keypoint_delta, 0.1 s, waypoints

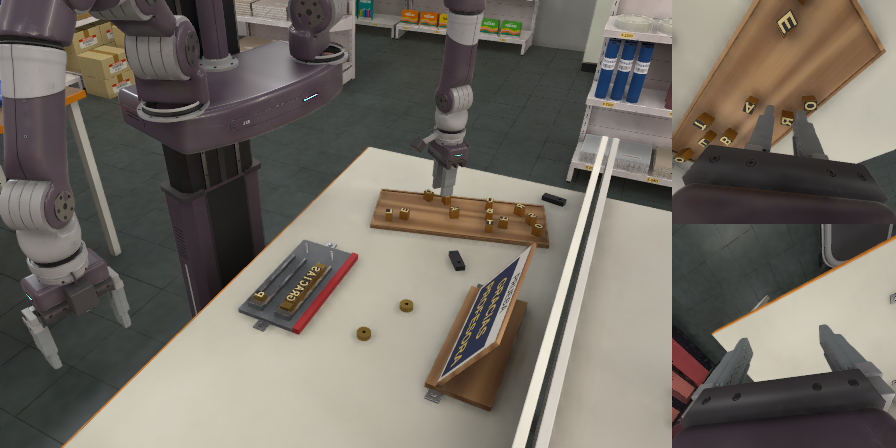R -361 578 567, 0 100 1, 69 -1 73, 94. L 243 688 1152, -2 100 -1, -34 0 94, 29. Base. Camera 751, -1 57 82, 100 2 0

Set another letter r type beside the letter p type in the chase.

R500500501500499498500501498 L522509517504500501501500500 B500500500
